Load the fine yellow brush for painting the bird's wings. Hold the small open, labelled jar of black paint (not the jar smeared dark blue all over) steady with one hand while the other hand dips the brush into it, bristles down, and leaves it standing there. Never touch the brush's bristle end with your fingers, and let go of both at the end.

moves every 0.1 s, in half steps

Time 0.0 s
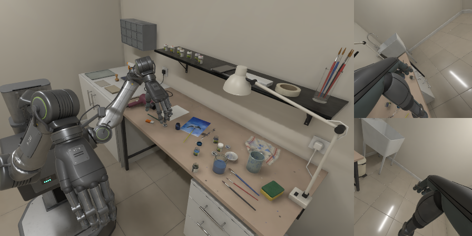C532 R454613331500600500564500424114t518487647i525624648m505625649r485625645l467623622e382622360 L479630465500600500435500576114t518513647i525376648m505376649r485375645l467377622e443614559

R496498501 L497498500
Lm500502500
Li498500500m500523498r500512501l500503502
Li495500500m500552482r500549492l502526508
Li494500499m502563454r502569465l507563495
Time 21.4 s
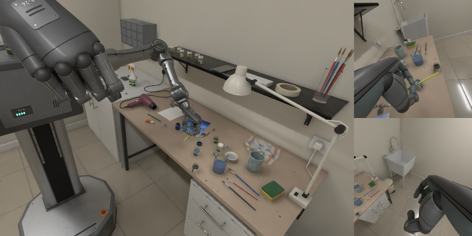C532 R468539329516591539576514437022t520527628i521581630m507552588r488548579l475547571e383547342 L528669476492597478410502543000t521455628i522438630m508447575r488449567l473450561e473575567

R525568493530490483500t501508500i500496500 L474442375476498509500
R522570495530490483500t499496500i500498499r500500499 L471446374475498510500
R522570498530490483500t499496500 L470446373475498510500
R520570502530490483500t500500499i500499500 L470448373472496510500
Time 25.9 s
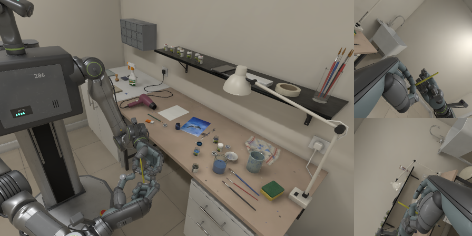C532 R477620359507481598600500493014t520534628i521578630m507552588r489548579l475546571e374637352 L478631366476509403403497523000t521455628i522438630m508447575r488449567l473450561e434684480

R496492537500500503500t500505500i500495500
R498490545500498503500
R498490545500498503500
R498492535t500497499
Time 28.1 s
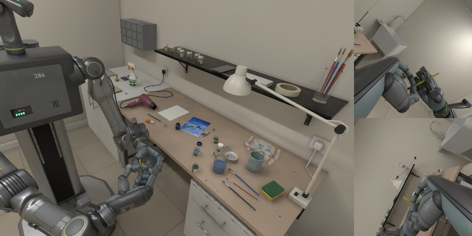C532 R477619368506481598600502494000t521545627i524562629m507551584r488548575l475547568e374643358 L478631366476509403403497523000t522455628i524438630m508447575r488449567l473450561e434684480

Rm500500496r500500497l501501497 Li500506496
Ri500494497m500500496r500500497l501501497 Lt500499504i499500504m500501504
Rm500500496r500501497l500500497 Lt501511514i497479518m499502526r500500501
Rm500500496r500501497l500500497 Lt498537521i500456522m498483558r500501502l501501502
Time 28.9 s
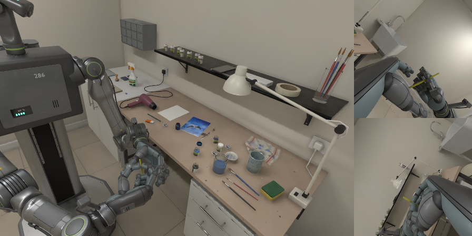C532 R478619368506482598600502494000t521545627i523562629m508552575r488550568l474549562e374643358 L478631366476509403403497523110t519510648i526379649m507386649r489452576l474453567e434684480

Rm500501499r499501498l500501499 Lm500487500r500500503l501500502
Lt499498500i502500500m500497500r500501502l501501504
L498496514t500493501i501506501m500509500
L505494535t500490501i500509501m500513500
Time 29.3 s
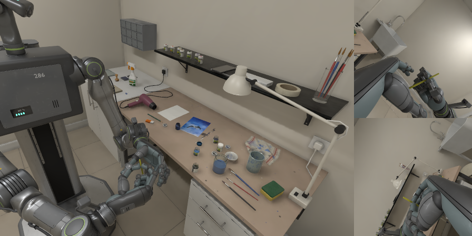C532 R477619368506481598600502494000t521545627i523562629m508553574r488550567l474549561e374643358 L478631367476509403403497523110t518509648i528379649m507383649r489452579l475454571e434684480

L518498565504496499500t500490500i500510500m500512500
L535506592511490501500t500490500i500510500m500505501
L549518609520482502500t500495500i500510500m500505500
L560530613528474503500t500495500i500504500
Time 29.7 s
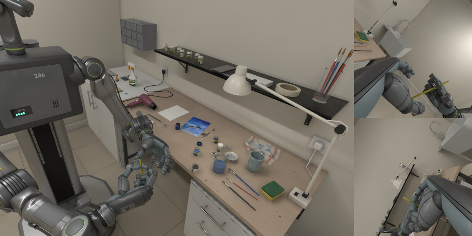C532 R478619368506481598600502494000t521545627i523562629m508553574r488550567l474549561e374643358 L484633382482516403402495517084t518496648i528394649m507395649r489452579l475454571e442681496

L563536611534470504500t500496500i500504500
L568538607535468502500i500501500m500501500l500500499
L568540604537466504500t500493500i500503500m500504500r500500497l500499498
L570540603537466504500t499500500i500499500m500500501r499500500l500499500
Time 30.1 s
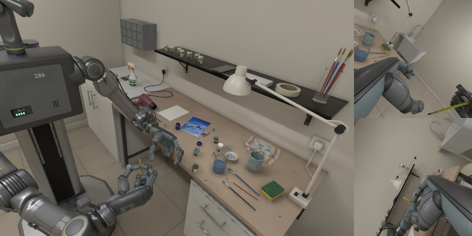C532 R477619368506481598600502494000t521545627i523562629m508553574r488550567l474549561e374643358 L495640397496532405400491501077t518492648i528396649m507397649r489452578l475454570e452673514

L570542603538466503500t500501500i500501500m500499500r500500501l500500501
L571542602538466503500t500502500
L571544602538466503500
L571544602539466504500
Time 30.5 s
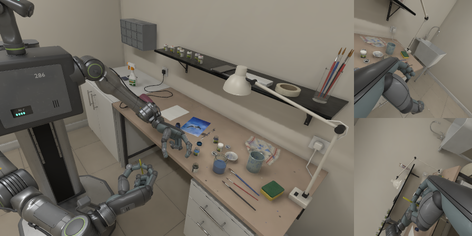C532 R478619368506481598600502494000t521545627i523562629m508553574r488550567l474549561e374643358 L509649416514553416403492478078t518492648i528397649m507396649r489452579l475454571e459664526

L571548602537466504500
L570556600537466504500
L566568596534470504500
L561580589530474502500
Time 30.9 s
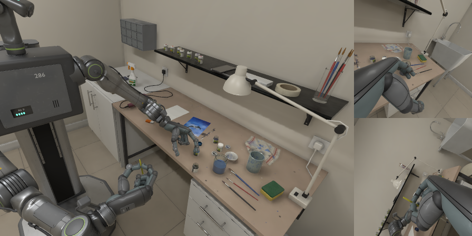C532 R478619368506481598600502494000t521545627i523562629m508553574r488550567l474549561e374643358 L520657431525567430408495462078t518492648i528397649m507396649r489452579l475454571e463657534

L555592582525478503500
L547602572520482502500
L537598560514486502500
L527582547510490500500
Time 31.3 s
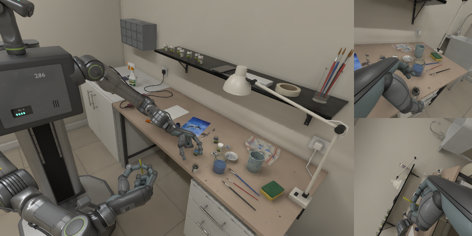C532 R478619368506481598600502494000t521545627i523562629m508553574r488550567l474549561e374643358 L529675444531575442413499452078t518492648i528397649m507396649r489452579l475454571e458659538

L518556532507494499500
hold
hold
hold
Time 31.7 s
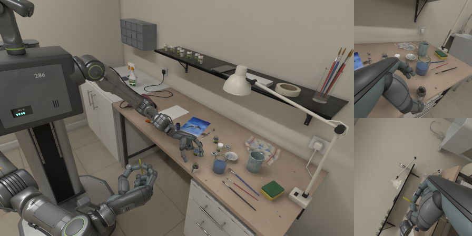C532 R477619368506481598600502494000t521545627i523562629m508553574r488550567l474549561e374643358 L531681447532577444413500450078t518492648i528397649m507396649r489452579l475454571e454661539

hold
hold
L499508493t500498500i500501500m500502500
L505520483t500495500i500504500m500505500
L509538473m500505500
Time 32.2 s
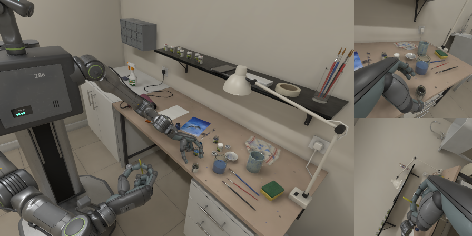C532 R477619368506481598600502494000t521545627i523562629m508553574r488550567l474549561e374643358 L532683446532577444413500450072t518489648i528399649m507400649r489452579l475454571e454662538

L514548466t500496500i500504500m500505500
L513548469t500496500i500504500m500505500
L510540474t500496500i500504500m500505500
L505524483t500496500i500505500m500505500
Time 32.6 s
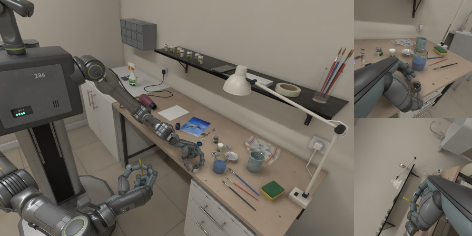C532 R478619368506481598600502494000t521545627i523562629m508553574r488550567l474549561e374643358 L534691441532577444413500450062t518484648i528404649m507406649r489452579l475454571e450668530

Lt500496500i500505500m500505500
Lt500496500i500505500m500505500
Lt500496500i500505500m500505500
L498498501t500496500i500505500m500505500
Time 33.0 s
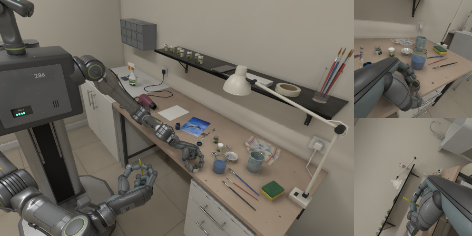C532 R477619368506481598600502494000t521545627i523562629m508553574r488550567l474549561e374643358 L535692440532577444413500450052t518480648i528410649m507411649r489452579l475454571e449670529

Lt500496500i500506500m500505500
Lt500496500i500506500m500505500
Lt500496500i500506500m500505500
Lt500495500i500506500m500505500
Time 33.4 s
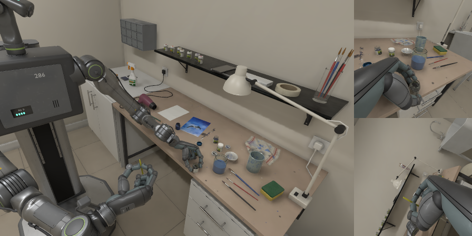C532 R478619368506481598600502494000t521545627i523562629m508553574r488550567l474549561e374643358 L535692440532577444413500450039t518475648i528418649m507419649r489452579l475454571e449670529

Lt500495500i500506500m500505500
Lt500495500i500506500m500505500
Lt500495500i500506500m500505500
Lt500495500i500506500m500505500
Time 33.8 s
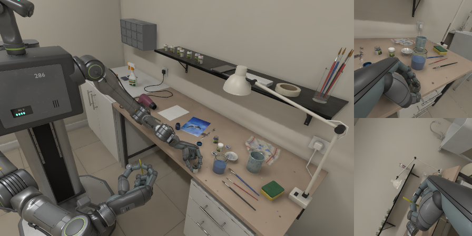C532 R478619368506481598600502494000t521545627i523562629m508553574r488550567l474549561e374643358 L535692440532577444413500450028t518470648i528425650m507424649r489452579l475454571e449670529

Lt499500500i500506500m501500500
Lt500494499i500503499m500502499r500500499l500500499
Lt500488497i499504498m500504498r500500497l501499497
Lt501485497i499504498m499505498r500500496
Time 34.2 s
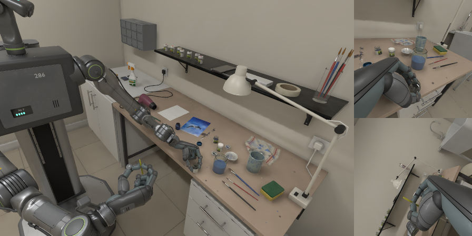C532 R478619368506481598600502494000t521545627i523562629m508553574r488550567l474549561e374643358 L535692440532577444413500450026t518470648i528427650m508425649r489452577l475453570e449670529

Lt501489497m500504498r500500496l501499497
L497488500r500500497l500500497
L497470500r500500497l500500497
L495444497i499506498m500505498r500500497l500499497
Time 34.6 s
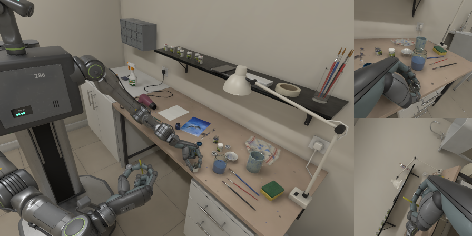C532 R478619368506481598600502494000t521545627i523562629m508553574r488550567l474549561e374643358 L535690440532577444413500450025t518469648i528426650m508425649r489452572l475453565e450669529

L490416490500504500500r500499497l500499497
L480398478500510500500t501489497r499499497l500499497
L468388464500516500500t501488497r499499497
L455394447500520500500t501486497i499506498m499506498l500499498
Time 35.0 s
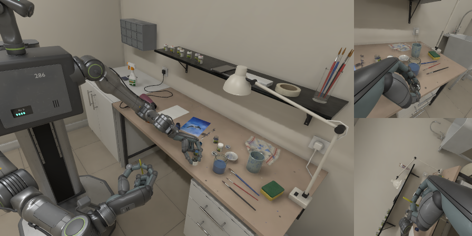C532 R478619368506481598600502494000t521545627i523562629m508553574r488550567l474549561e374643358 L532677437530576443412500453025t518469648i528427649m508425649r488451569l474451562e458664530

L441410429500526500500i499507498r500499498
L430436415500530500500r500498499
L422460406500534500500r500498499
L418478401500534500500
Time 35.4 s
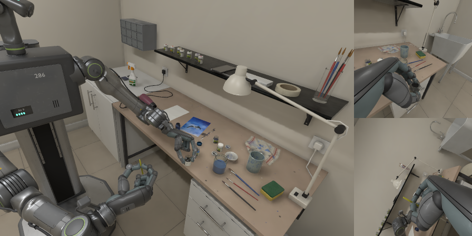C532 R478619368506481598600502494000t521545627i523562629m508553574r488550567l474549561e374643358 L522665425521577439406500467025t518468648i528427649m507425649r488450567l474450561e461665521

L418488397500534500500
L416492395500534500500
L416496395500534500500
L415496397499534498500
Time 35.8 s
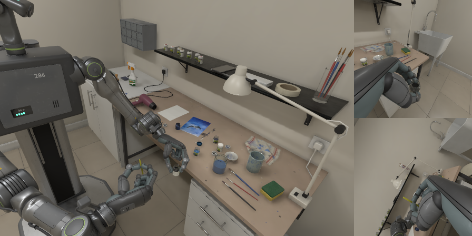C532 R478619368506481598600502494000t521545627i523562629m508553574r488550567l474549561e374643358 L508664408509577437401500485025t518468648i528427649m507425649r488449567l474450561e454674504

L416496398497534500500
L415496397498534501500
L416496395500534500500
L419496398500534500500
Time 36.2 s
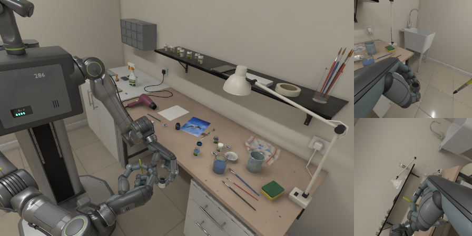C532 R478619368506481598600502494000t521545627i523562629m508553574r488550567l474549561e374643358 L493664389496577436400500507025t518468648i528427649m507425649r488449567l474450561e444680486

L423496403500532500500
L431496417498528501500
L445498434498522501500
L461496454
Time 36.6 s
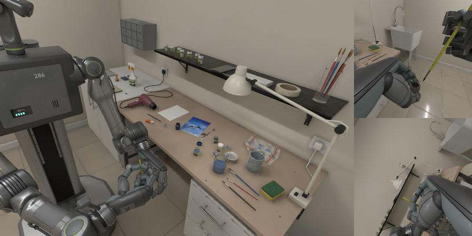C532 R477619368506481598600502494000t521545627i523562629m508553574r488550567l474549561e374643358 L482664376486577437402500521025t518468648i528427649m507425649r488449567l474450561e435682472

L478498476500508500500
hold
hold
L497496500
hold
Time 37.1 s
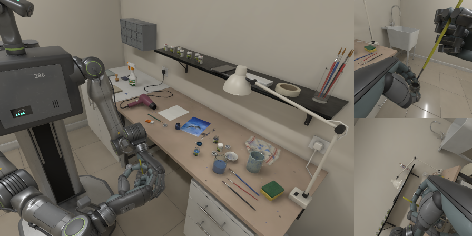C532 R478619368506481598600502494000t521545627i523562629m508553574r488550567l474549561e374643358 L480664374485577438403500524025t518468648i528427649m507425649r488449567l474450561e433682469

hold
hold
R495510504
R495522507
R495534509
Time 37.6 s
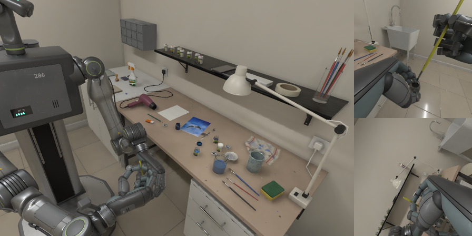C532 R477621369506481598600502494000t521545627i523562629m508553574r488550567l474549561e374643358 L480664374485577438403500524025t518468648i528427649m507425649r488449567l474450561e433682469

R496538508
R498542510
R499542511
R499542511
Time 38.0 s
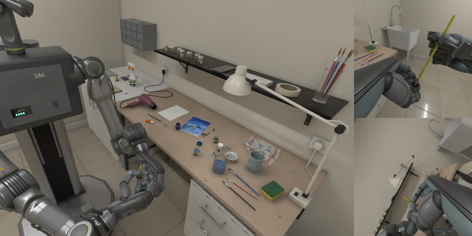C532 R478628370506481598600502494000t521545627i523562629m508553574r488550567l474549561e373645360 L480664374485577438403500524025t518468648i528427649m507425649r488449567l474450561e433682469

R499538508
R498526507
hold
hold
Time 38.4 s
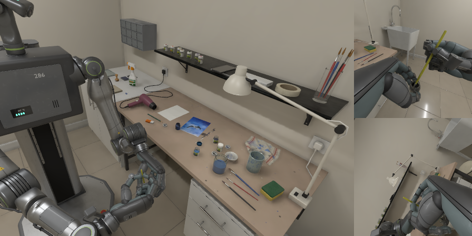C532 R478632371506481598600502494000t521545627i523562629m508553574r488550567l474549561e374645361 L480664374485577438403500524025t518468648i528427649m507425649r488449567l474450561e433682469

hold
hold
hold
hold
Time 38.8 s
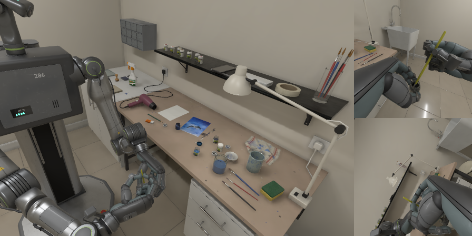C532 R478633371506481598600502494000t521545627i523562629m508553574r488550567l474549561e374645361 L480664374485577438403500524025t518468648i528427649m507425649r488449567l474450561e433682469

R497498500t501505498i501495497r500501499
R496498498t500502499i500498499
Rt500499500i500501500r500499500
Rr500499500
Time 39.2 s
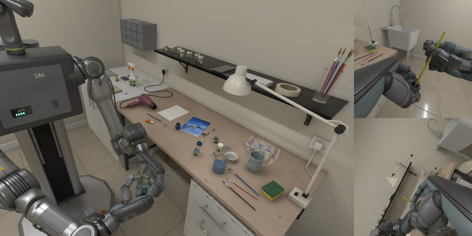C532 R478633371506481598600502494000t521544627i522564630m508553574r488550567l474550561e374645361 L480664374485577438403500524025t518468648i528427649m507425649r488449567l474450561e433682469

Rt500499500
Rt500499500i500501500
Rt500497500i499503500
R496496498t501493500i499509499m500499503r500499502l500499502
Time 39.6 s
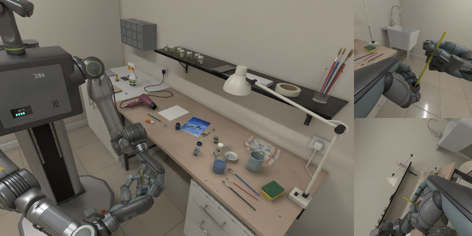C532 R478633371506481598600502494000t521543627i522565630m508553574r488550567l474550561e374645361 L480664374485577438403500524025t518468648i528427649m507425649r488449567l474450561e433682469

R495494484t500490502i499511500m500498508l501497504
R491494463t499489502i498512500m500498509r500499507l501498506
R480492437t499490502i499511501m500500507r500499505l501499503
R467490417t499490500i499511500m500501506l500500502 L498498501
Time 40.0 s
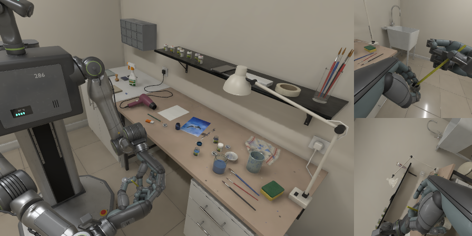C532 R477632366506481598600502494018t520530629i520580630m508551584r488548573l474547566e374642357 L480664374485577438403500524025t518468648i528427649m507425649r488449567l474450561e433682469

R451486403t497489505i499510502r500500502l500500502 L507498512499496498500
R442486405t498493504r500500502 L518498529499490498500
R446486423t499497501i499503501m500500501r500500502l501500502 L536496551500484500500
R455490444t500501497r500500502l501500502 L551498570500478500500
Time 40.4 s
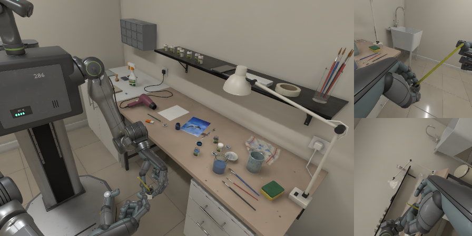C532 R469630350507481598600502494032t518521632i519590631m508552588r488548576l474547569e369640347 L484664379488577437402500518025t518468648i528427649m507425649r488449567l474450561e435682473

R471492467r500500503 L562498584500474500500
Rl500500502 L571498595500470500500
R492496496 L574498599500470500500
L576498601500468500500
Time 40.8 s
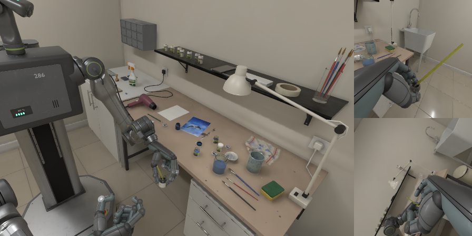C532 R466630346507481598600502494031t518522630i519590631m508552588r488548578l474547571e367639345 L496664394498576436400500502025t518468648i528427649m507425649r488449567l474450561e444680488

Rt501500500 L576498601500468500500
L576496601500468500500
L576496601502468499500
L576496601502468499500
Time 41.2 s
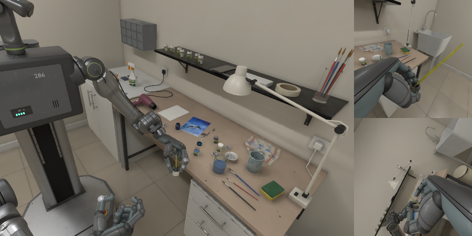C532 R466630347507481598600502494031t519522630i519590631m508552588r488548578l474547571e367639345 L510664410510576436401500484025t518468648i528427649m507425649r488449567l474450561e454673506

L576498601502466499500
L576502601500466500500
L574512599499466498500
L572528596499468498500
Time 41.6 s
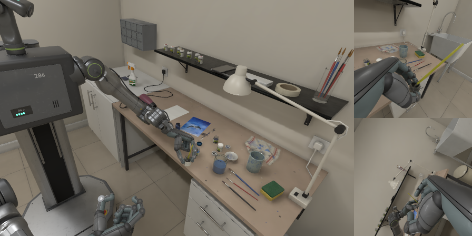C532 R466630347506481598600502494031t519522630i519590631m508552588r488548578l474547571e367639345 L523665426521576439406499466025t518468648i528427649m507425649r488449567l474450561e461664522

L565552584502470499500
L555574572502474499500
L542592556502478499500
L529600543500482500500
